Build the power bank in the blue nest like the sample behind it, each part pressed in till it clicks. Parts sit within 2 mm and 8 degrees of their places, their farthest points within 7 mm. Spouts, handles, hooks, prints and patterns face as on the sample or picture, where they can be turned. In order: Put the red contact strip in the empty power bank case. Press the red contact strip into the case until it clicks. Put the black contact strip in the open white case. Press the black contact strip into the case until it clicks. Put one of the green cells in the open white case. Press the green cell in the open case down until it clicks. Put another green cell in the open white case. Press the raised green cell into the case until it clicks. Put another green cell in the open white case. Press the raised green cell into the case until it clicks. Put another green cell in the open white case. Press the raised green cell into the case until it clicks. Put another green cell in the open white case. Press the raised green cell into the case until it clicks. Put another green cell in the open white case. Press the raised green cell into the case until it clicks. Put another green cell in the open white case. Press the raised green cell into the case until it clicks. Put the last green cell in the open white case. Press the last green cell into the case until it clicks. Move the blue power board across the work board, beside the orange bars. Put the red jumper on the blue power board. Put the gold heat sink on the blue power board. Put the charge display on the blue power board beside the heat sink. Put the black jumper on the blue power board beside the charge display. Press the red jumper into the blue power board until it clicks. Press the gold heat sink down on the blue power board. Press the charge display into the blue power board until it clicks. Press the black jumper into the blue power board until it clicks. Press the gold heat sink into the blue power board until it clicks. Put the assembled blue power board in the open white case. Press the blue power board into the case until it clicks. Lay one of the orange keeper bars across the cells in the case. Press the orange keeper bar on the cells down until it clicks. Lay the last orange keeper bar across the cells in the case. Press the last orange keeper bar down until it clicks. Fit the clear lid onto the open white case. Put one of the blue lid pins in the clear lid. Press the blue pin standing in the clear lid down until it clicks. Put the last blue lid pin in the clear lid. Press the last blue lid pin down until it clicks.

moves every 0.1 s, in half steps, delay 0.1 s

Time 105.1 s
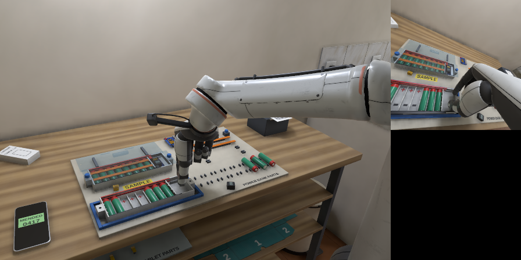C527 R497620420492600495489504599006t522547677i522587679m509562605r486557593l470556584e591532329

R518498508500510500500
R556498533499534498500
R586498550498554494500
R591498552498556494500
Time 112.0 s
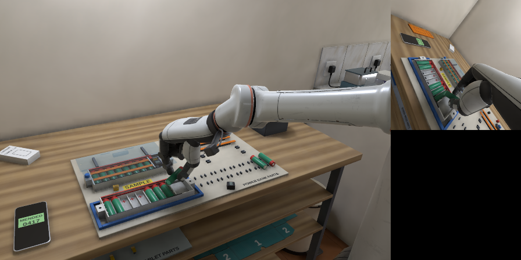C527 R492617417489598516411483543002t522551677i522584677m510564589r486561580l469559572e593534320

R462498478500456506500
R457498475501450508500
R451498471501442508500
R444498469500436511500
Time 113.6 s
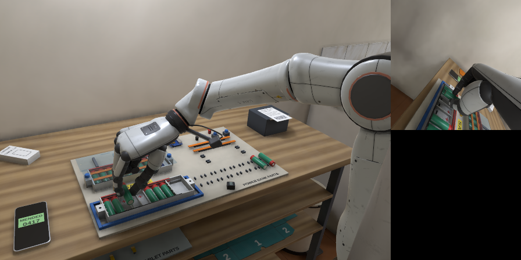C527 R465620401469595495419471450002t522551677i522584677m510564589r486561580l469559572e570532350

R504510499
R505506496
R505504496
R502504499492500496500
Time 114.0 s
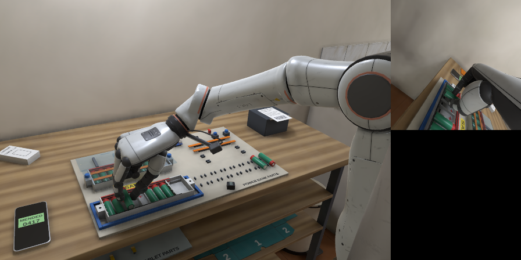C527 R465623401468595495419470449002t522551677i522584677m510564589r486561580l469559572e569532350

R501504502487500492500
R499506504486500490500
R499506504489500493500t501507498i501493498
R499504503492500496500t500502499i500498499
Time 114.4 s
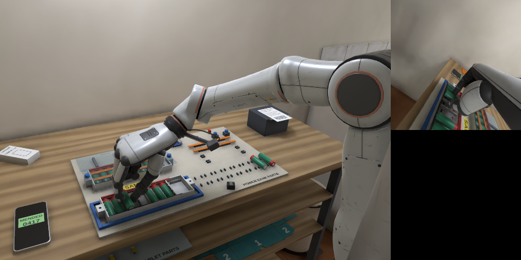C527 R465624401473596488418471451002t521551677i522584677m510564589r486561580l469559572e566533354

Rt500499500i500501500
Rt500499500i500502500
Rt500499500i499503500
Rt500499500
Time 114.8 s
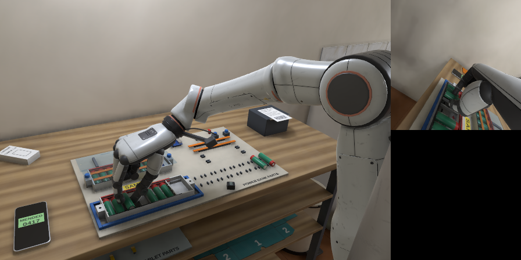C527 R465624401474595485417470452005t521548677i522585677m510564589r486561580l469559572e565534356

hold
Ri499503501
hold
Ri499503501
Ri499503501
R502498499500504500500i499503501
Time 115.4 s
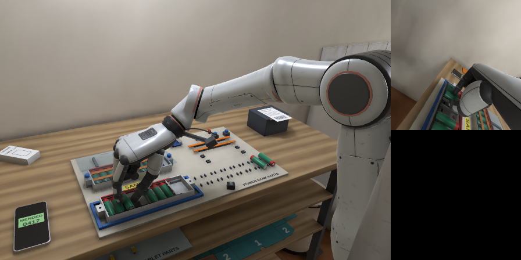C527 R465624401474595485417470452006t521548677i522586677m510564589r486561580l469559572e565534356

R499492498501524491500i499504501r501500500l499500500
R496484495500544483500t501499500i500501500m500499502r501499501l500499501
R495478493501554480500t500498500m500500503r500499502l500499502
R496480495501554480500i500498500m500496506r499498506l502496504
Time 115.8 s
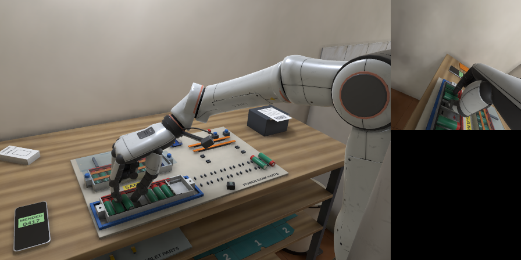C527 R465623401479597488409476467008t521547677i522589678m510564589r487560580l468559572e569532350

R497484499499550485500i500498500m499499509r499499504l501499505
R498490501498546488500m499500506r499498509l501499504
R500492500498546488500i500499500m500500504r500499507
R498492501498546490500m500500503r500499507l500500502
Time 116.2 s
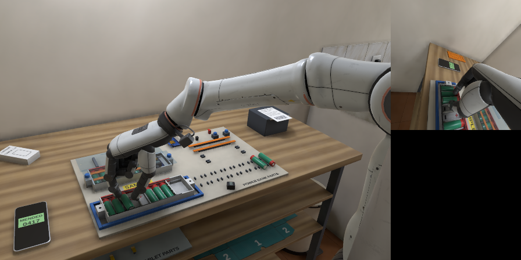C527 R464621401489599492401489504008t521546677i522588678m509562598r486558587l469557578e576531341

R498494501497546492500m500500503r500500503l500500502
R500496500498544494500m500500503r500500502l500500502
R500496500498542494500m500500503l500500502
R500496500496542495500m500500503l501500502
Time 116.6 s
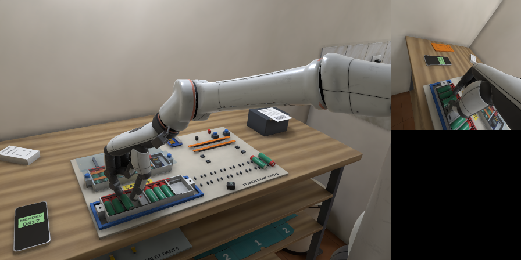C527 R464621401494599492408497538008t521546677i522588678m509561601r486557593l469556580e580531337

R501498502496542495500m499501503l501500502
R503498501499542496500l501500502
R503498501499544498500
R502498499499544498500m500500501l500499502
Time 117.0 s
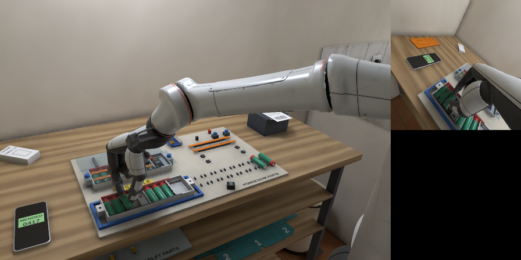C527 R464621401494599491425502566008t521546677i522588678m509562605r486557594l470556583e582531336

R502500499499542498500
R503500501499536498500
R503504501501520497500
R500508500
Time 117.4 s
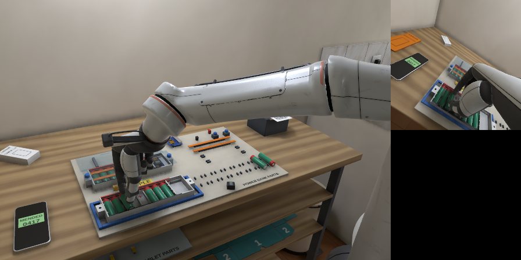C527 R464621402492599492450503587008t521546677i522588678m509562605r486557594l470555585e581531337

R502514499m499500500
R502520499
R502526499i500501500
R504528499
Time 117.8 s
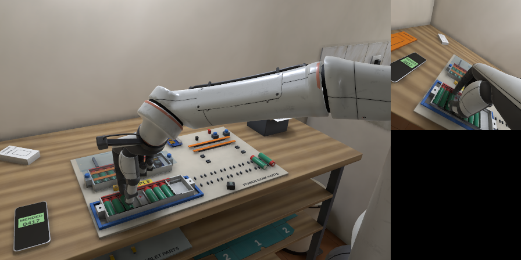C527 R464622402492599493451503587008t522545677i522587678m508562605r486557594l470555585e580531338

R503530497i501502500
R503534497
R504536499i500502501m499500500
Ri500503501
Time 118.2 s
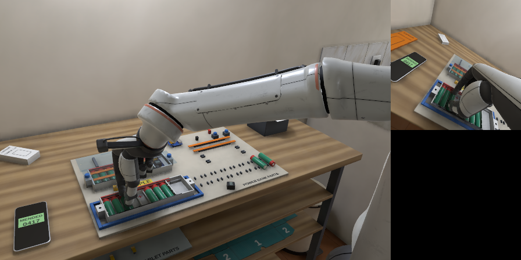C527 R464623402492599493451502587008t521545677i523586677m508562606r486557594l470555585e580531338

hold
Rm499500500
R504528499t500501499i499504501
R506508498m498500500
R513494502499502498500t500502500i500503501m500500499
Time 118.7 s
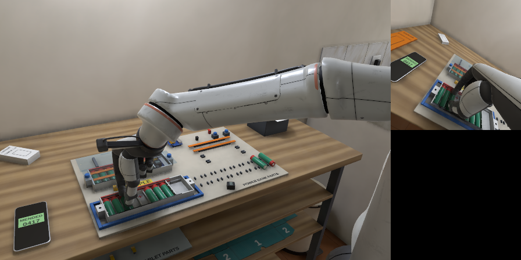C527 R464623402492599493451503587007t521546676i523587678m507562606r486557594l470555585e580531338

R531490514499512498500t501510498i501493498m501500497r500500498l501500498
R550488527500522500500t501518495i502483494m501499495r500500496l501501496
R569492537499532498500t502520493i503481493m501500495r500500496
R582492545501538496500t499492502i498509502m500500503r500500502l500500502
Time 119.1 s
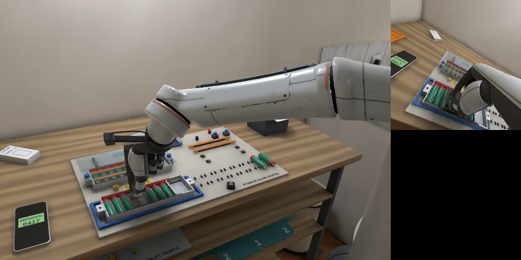C527 R471621405492599493462503592000t522558673i525576674m507562602r486557591l470556582e583531336

R590492550501542496500t499487504i498511504m500500503r500500503l500500503
R595492551501544496500i497510504m500500503
R596494553501544496500m500500501r500500501l500500501
R596494553500544494500t500499500
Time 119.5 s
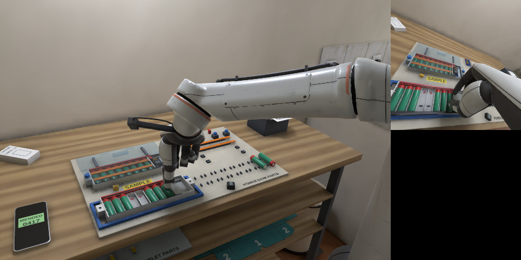C527 R494620418491600496497504600007t521546677i523587678m508562605r486557593l470556584e589532331

R596494553500546494500
R596494553500546494500
R595496551498544494500
R596498553498546494500
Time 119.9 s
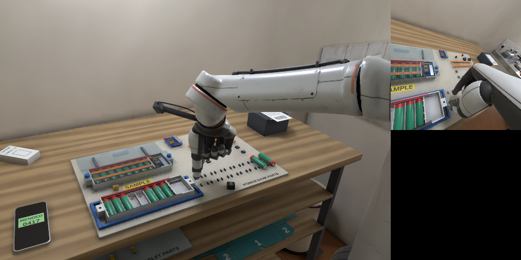C527 R514619429492600497531506595007t521546676i523587679m508562605r486557594l470556585e588532329

R594498553499546492500
R596498553497546492500
R596500553498544494500
R596500553498544494500i500500499
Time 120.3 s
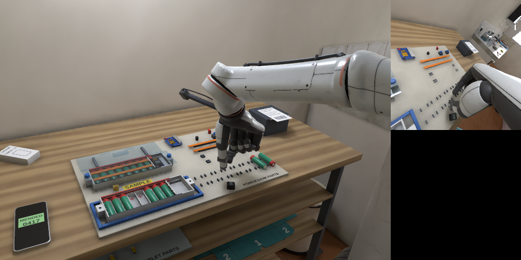C527 R535618441494600497561506579007t521546676i523587679m508562605r486557594l470556585e583531332

R593504551498546494500
R588506549499542496500
R578510544499536496500m499500500
R558512532499528496500i501501500
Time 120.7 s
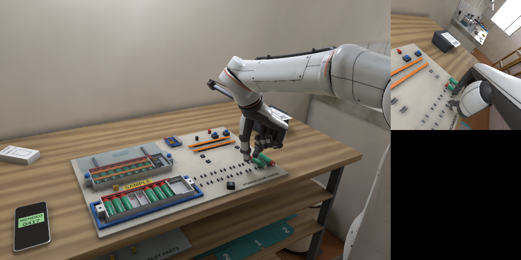C527 R553620452494600497582507556006t521546676i523586677m508562606r486557594l470556585e577531340

R537516519499518496500
R518514508501508496500i500501501m499499500
R507508502501502497500i501501501
R502502499
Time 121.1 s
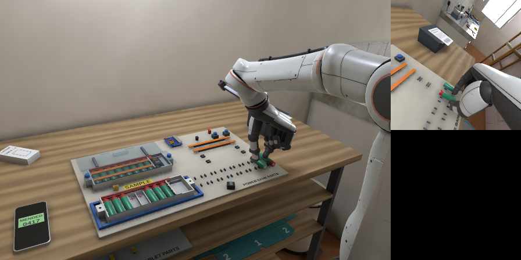C527 R558622454495600497587506549006t521546676i524586678m507562606r486557594l470556585e576531344

hold
Rm499500499
R501500502
R498502505
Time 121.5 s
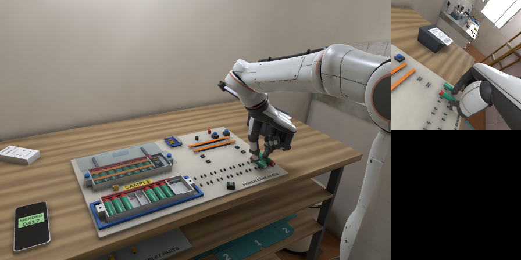C527 R558622454495600497587506549006t521546676i525586678m506562606r486557594l470556585e576531344

R495504510
R493506511i501501500m499500500
R495510510
R498520505
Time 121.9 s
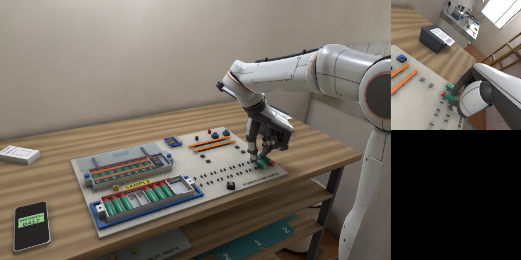C527 R557624457496600497587506549006t521546676i526586678m505562606r486557594l470556585e575531346

R500522500
R501516497
R502508499m499500500
R502506499
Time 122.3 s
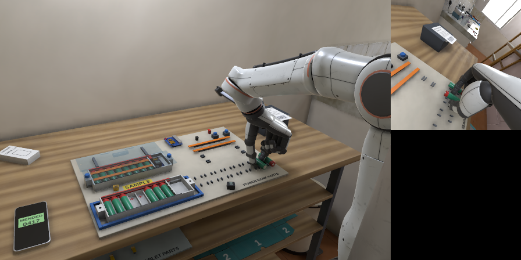C527 R557627457496600497587505549006t521546676i527585678m505562606r486557594l470556585e574531348

Ri499503501
Ri498504501m499500500
Rt500504500i499505501
Ri501504500
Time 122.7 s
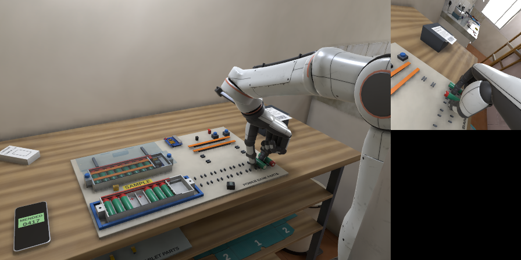C527 R557627457496600497587505549005t521546676i526584678m504562606r486557594l470556585e574531348

Rt500504500m499500500
Rt499500500i500504501
R502504499t500503499i499501500m501499498r500500499l501500499
Rt500507498i498497499m502499495r500500496l501500496
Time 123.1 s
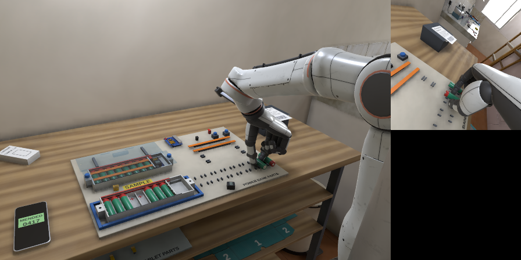C527 R557628457496600497587505549003t521549677i527584677m504562606r486557594l470556585e574531348

Rt501509497i498495498m502499495
Rm502500495r500500496l501501496
Ri499495499m502500495r500500496l501501496
Rm501500496r500500496
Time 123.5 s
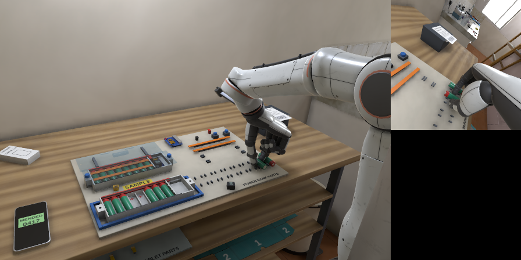C527 R557628457496600497587505549001t521551676i525583676m507562599r486557588l470557579e574531348

Rm501500496r500501496l500500497
Rm501500496r500501496l500501497
Rm501500496r499501496l500501497
R501500497i499495499m500500496r499501496l500501497
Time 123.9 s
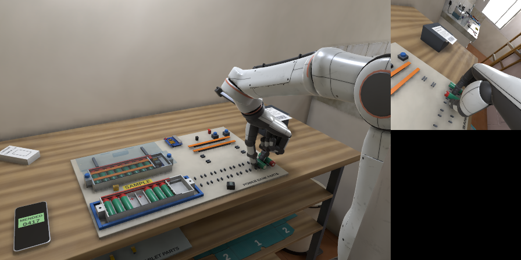C527 R557628457496600497587505549001t521551676i525583677m509562594r486558583l470558575e574531348

R503494497m500501496r499501497
R503486497r500502498l500501498
R502478499i500493497m500502498l500501499
R500474500
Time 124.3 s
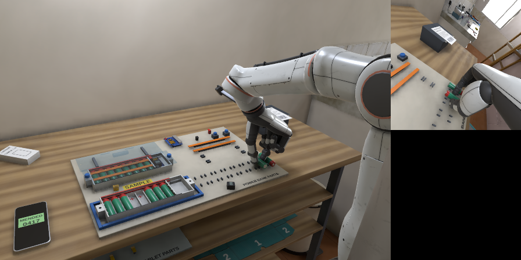C527 R557625457495600497587505549002t521551676i523584677m509563589r486559580l469559572e574531347

R499472498r499502499
R488476490502500499500
R468484477503500497500t500508498
R445490465505500496500
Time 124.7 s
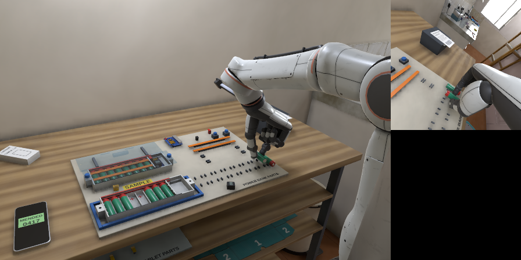C527 R555621456496600498587505549002t521551676i522584677m509564589r485561579l469559572e575531346

R424492453506502494500
R413492447508502493500
R407492442508500493500
R406492440506500494500
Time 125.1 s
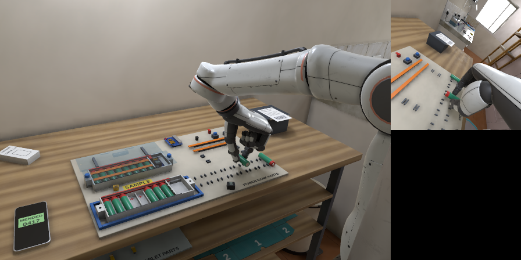C527 R536619444503600505587495548002t519551676i522584677m509564589r485561579l469559572e573531344

R404492441506500494500
R404494441506500494500
R404494441507500495500
R404496441507500495500
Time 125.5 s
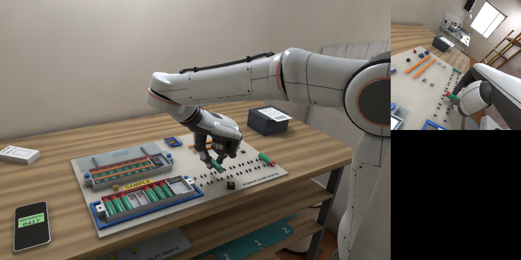C527 R517617433508599511587487548002t519551676i522584677m509564589r485561579l469559572e568532346

R406496440506502494500
R404496439504502494500t500507498i501492498
R404498441504500494500
R407500442506500494500
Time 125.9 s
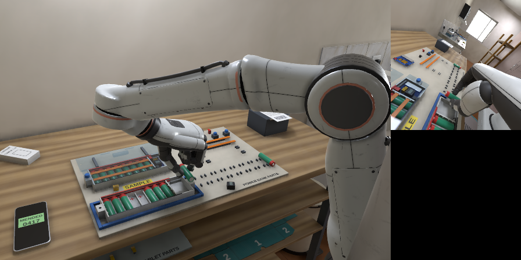C527 R497616420514598517587480546002t519551676i522584677m509564589r485561579l469559572e555534349

R407504442507500495500
R415506446507500495500
R429510456505500496500
R454512472504500499500
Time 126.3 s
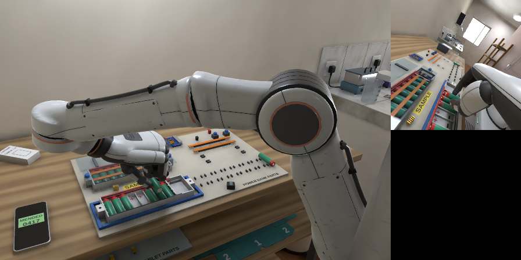C527 R477617409519595523585472544002t518551676i522584677m509564589r485561579l469559572e539541349

R475514484
R489510493
R497504499498500501500
hold
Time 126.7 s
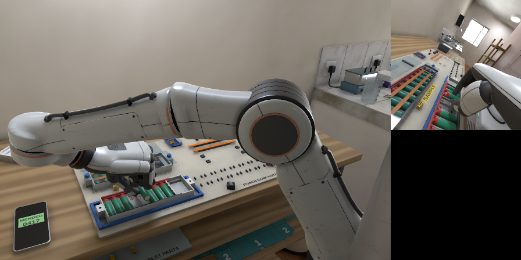C527 R472619405520595524585471543002t518551676i522584677m509564589r485561579l469559572e532545349

hold
R501504504
R501512508501502502500
R502514506
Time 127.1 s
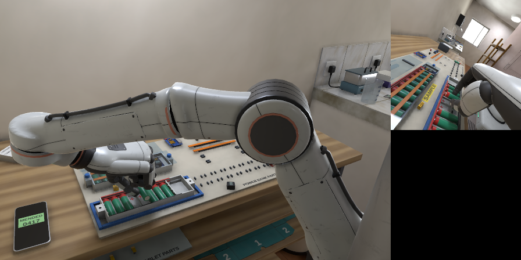C527 R472620406520595524585471543002t518551676i522584677m509564589r485561579l469559572e531545349

R502510499
R503506497
R504506494
R503506497492500496500
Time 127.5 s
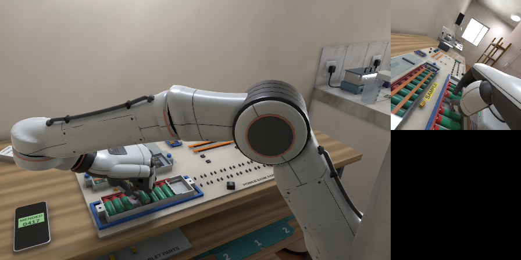C527 R472623406520595524586471543002t518551676i522584677m509564589r485561579l469559572e531545349

R501506502487500494500
R499506504487500494500
R499504504492500495500t500505499i501494499
Rt500502500i500498500
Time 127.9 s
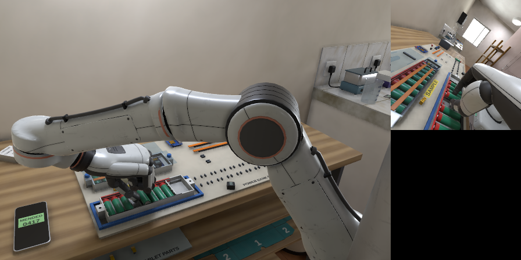C527 R472624406524596517585471545002t518551676i522584677m509564589r485561579l469559572e529547351

R503500501497500499500t500499500i500501500
Ri500502500
Rt501499500i500503500
Ri499503500
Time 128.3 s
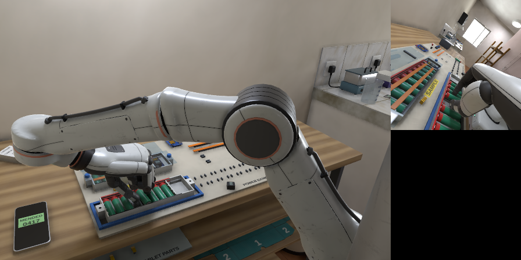C527 R472625406525596515584471545004t518549676i523584677m509564589r485561579l469559572e528548352

Rt500499500
hold
Ri499503501
hold
Rr501500500l499500500
hold
Ri499503501
R503496501501498502500
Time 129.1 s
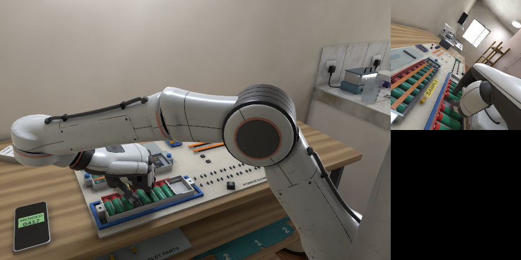C527 R472625406525596515584471545005t518548676i522586677m509564589r486561579l468559572e528548351

R506484500498480507500r499500500l501500500
R513474500495458515500t500499500m500500501r499500501l501500501
R515472499492444520500t502497500m500501505r500496504l502498505
R513482500490438519500t502496500i500499500m500498509r500497509l502497507
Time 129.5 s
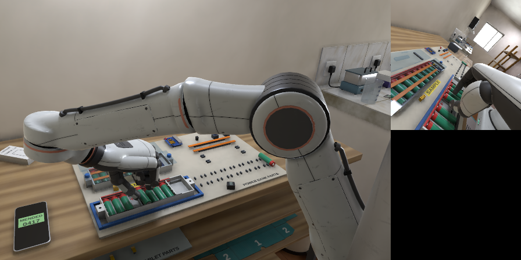C527 R473621407512598516571480567008t518547676i522589678m509564590r486559581l468559574e543539347

R510490498487434517500t502497501i500499500m500498511r500499506l501499504
R509494501486430516500t502498501m500499506r500500504l501497504
R510494503486426514500m500501505r500500503l501498504
R508494504485420512500t501500500i500501500m500500503
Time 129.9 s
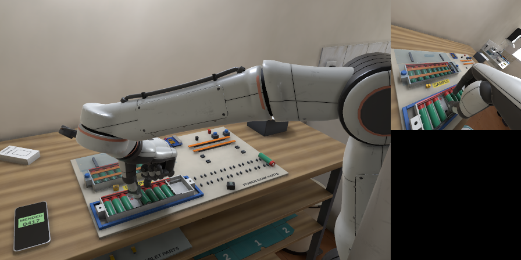C527 R474621407496600507528495596010t521544677i522588678m509563601r486557589l470555581e568531341

R506494504488416509500m500500503r500500503l501500502
R504496505492420507500m500500502r500500503l500500502
R503496503495434504500m500500502r500500503
R503496501497442503500i500499500l500501502
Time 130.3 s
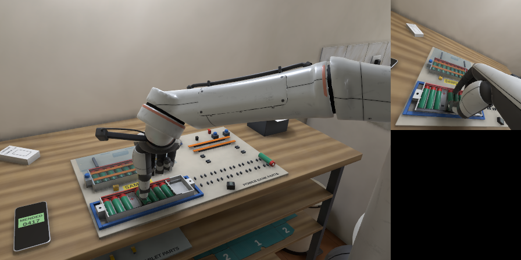C527 R474621407492600495476503597011t521544677i522590678m509562604r486557592l470555584e582531337

R501498502499454503500
R501502504501476504500
R501506502501492504500
R502512499
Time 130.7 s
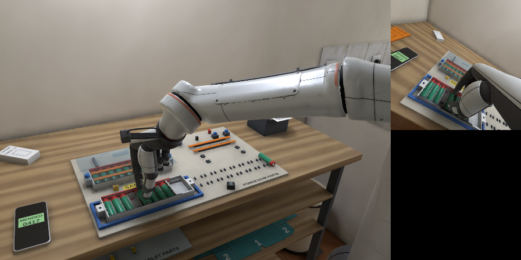C527 R474621407493599492451503587010t521544677i522588678m509562605r486557593l470556585e585531334

R502520499
R501526497i499502501
R501530497
R501530497i499503501
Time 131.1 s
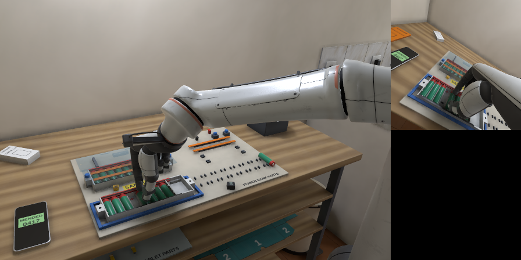C527 R474623407491599493450502587009t521544677i522587678m509562605r486557594l470556585e585531334

R501534497i499504501
R503536497
Ri499505501
Rt500501500i499506501
hold
R501530497i499506501
R504510499
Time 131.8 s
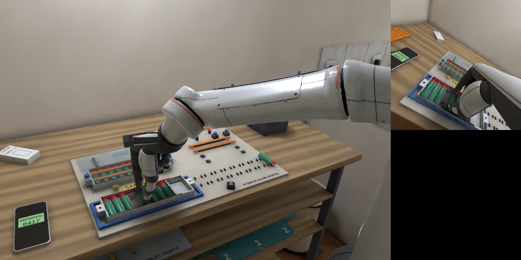C527 R474623407491599493450502587009t521544676i522587677m509563605r486557594l470556585e585531334

R509494501499502496500t500502500i500501501
R524488513499510498500t501506498i501496499m500499499r500500499l500500499
R543484525500520500500t501516495i502484495m500499496r500500496l501500496
R563488534499532498500t502523492i503478492m500500495
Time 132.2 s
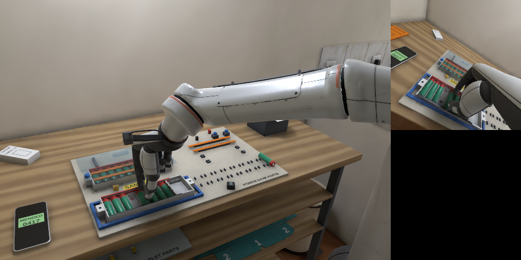C527 R476622408492599493453503588007t522547676i522587678m509562605r486557593l470556585e586531334

R580490544501540496500t499494502i499505502m499500502r500500502l500500501
R588494549501542496500t499495502i499505502m499500502r500500502l500500501
R593492551501544496500t499488504i498510504m500500503r500500502l500500502
R596494553500546494500t500494502i499505502m500500502r500500501
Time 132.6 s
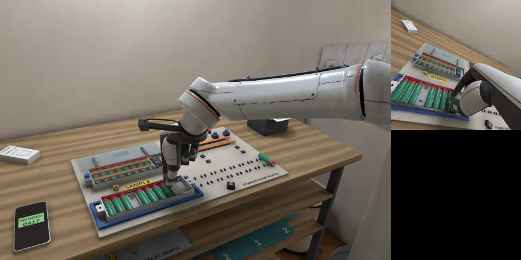C527 R492620417491599494479504598000t522552675i523581676m509562604r486557592l470556583e590532330

R593496551500546494500
R593498551500544494500
R593496551500544494500
R593496551500546494500
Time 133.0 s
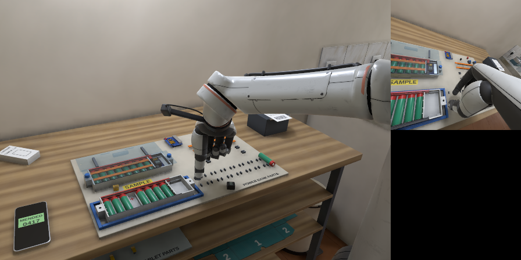C527 R512619428492600496513505599006t521546677i522586678m509562606r486557593l470556584e590532327

R593498551500546494500
R594498553500546494500
R594498553499546492500
R591502552498544494500
